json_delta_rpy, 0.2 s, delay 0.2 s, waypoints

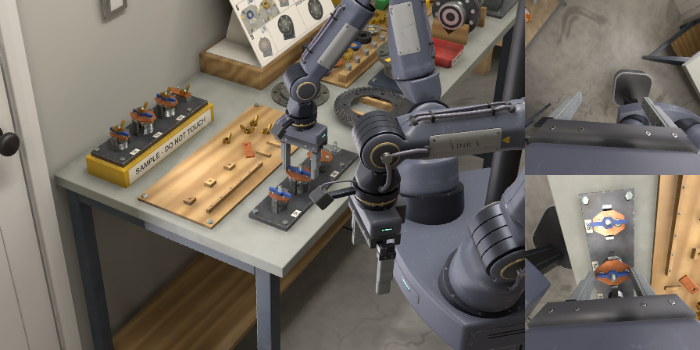R 297 -319 69, 0 0 -100, 71 -70 0, 64. L 342 285 309, 0 0 -100, 0 -100 0, 110. Base. Camera 718 1267 1210, -17 -80 -58, -98 21 -1

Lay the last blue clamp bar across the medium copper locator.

{"right": {"position": {"x": 1.0, "y": -0.1, "z": 5.4}, "rotation": {"roll": 0.0, "pitch": -0.1, "yaw": -0.5}}, "left": {"position": {"x": -0.1, "y": 0.2, "z": 0.1}, "rotation": {"roll": 0.0, "pitch": -0.1, "yaw": 0.0}}, "base": {"forward": 0.1, "left": 0.1, "turn_left": 0.0}}
